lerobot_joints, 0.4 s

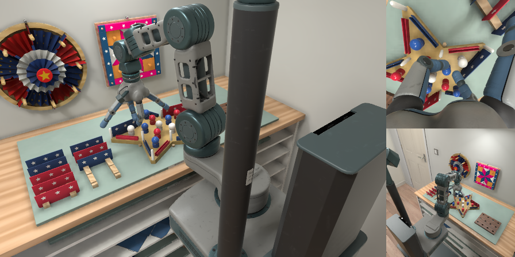R joints -7 -5 1 118 0 60 17, 532 86 107, 2 0 -100, 100 -8 2, 17, tips 0 -18 157, 124 0 138, 0 18 157, -124 0 138. Torso joints 555. Base. Camera -294 425 630, 68 -49 -55, -59 -81 -1
{"j1.pos": -7.1, "j2.pos": -4.9, "j3.pos": 1.3, "j4.pos": 118.1, "j5.pos": 0.2, "j6.pos": 59.6, "j7.pos": 16.7, "grip.pos": 10, "thumb_x.pos": 0.0, "thumb_y.pos": -17.8, "thumb_z.pos": 157.0, "index_x.pos": 123.8, "index_y.pos": 0.0, "index_z.pos": 137.9, "middle_x.pos": 0.0, "middle_y.pos": 18.0, "middle_z.pos": 157.5, "ring_x.pos": -123.8, "ring_y.pos": 0.0, "ring_z.pos": 138.1, "t1.pos": 554.9, "forward.pos": 0.0, "left.pos": 0.0, "turn_left.pos": 0.0}

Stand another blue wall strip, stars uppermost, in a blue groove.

{"j1.pos": -17.6, "j2.pos": -7.3, "j3.pos": 3.1, "j4.pos": 116.0, "j5.pos": -0.5, "j6.pos": 60.7, "j7.pos": 28.5, "grip.pos": 11, "thumb_x.pos": 0.0, "thumb_y.pos": -18.4, "thumb_z.pos": 156.6, "index_x.pos": 123.5, "index_y.pos": 0.0, "index_z.pos": 138.2, "middle_x.pos": 0.0, "middle_y.pos": 17.9, "middle_z.pos": 157.5, "ring_x.pos": -123.7, "ring_y.pos": 0.0, "ring_z.pos": 138.4, "t1.pos": 554.9, "forward.pos": -0.1, "left.pos": 0.0, "turn_left.pos": 0.0}
